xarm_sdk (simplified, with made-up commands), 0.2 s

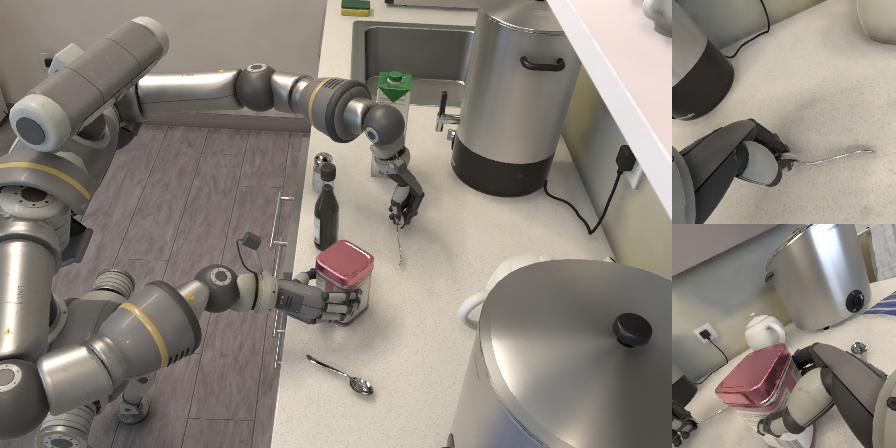R 724 -246 69, 62 70 -34, 75 -67 0, 66, tips 13 1 104, 18 80 105, 3 80 106, -11 79 103, -23 76 91. L 847 -33 29, -29 -29 -91, -87 -32 37, 0, tips 15 -44 100, 18 -49 106, 3 -44 104, -11 -43 102, -24 -44 92. Camera 680 -1001 824, 4 77 -64, 100 -2 4
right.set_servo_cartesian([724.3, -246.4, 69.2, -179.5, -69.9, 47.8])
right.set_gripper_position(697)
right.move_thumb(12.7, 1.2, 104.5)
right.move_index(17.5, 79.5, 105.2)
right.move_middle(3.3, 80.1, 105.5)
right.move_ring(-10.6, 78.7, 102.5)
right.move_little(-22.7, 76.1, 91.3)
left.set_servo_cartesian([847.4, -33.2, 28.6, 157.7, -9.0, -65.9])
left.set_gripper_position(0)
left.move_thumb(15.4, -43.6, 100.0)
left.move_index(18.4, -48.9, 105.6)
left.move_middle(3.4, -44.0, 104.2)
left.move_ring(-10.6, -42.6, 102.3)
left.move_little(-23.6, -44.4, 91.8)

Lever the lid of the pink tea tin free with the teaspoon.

right.set_servo_cartesian([724.4, -246.5, 69.0, -179.1, -70.0, 47.4])
right.set_gripper_position(538)
right.move_thumb(14.6, 42.2, 96.5)
right.move_index(17.5, 54.6, 104.2)
right.move_middle(3.5, 67.1, 105.1)
right.move_ring(-10.6, 72.7, 102.5)
left.set_servo_cartesian([847.5, -33.6, 27.7, 158.4, -8.2, -66.8])
left.move_thumb(18.8, -56.1, 93.4)
left.move_index(16.4, -23.9, 91.6)
left.move_middle(3.4, -38.9, 101.1)
left.move_ring(-10.6, -43.4, 102.3)
left.move_little(-23.5, -44.9, 91.8)
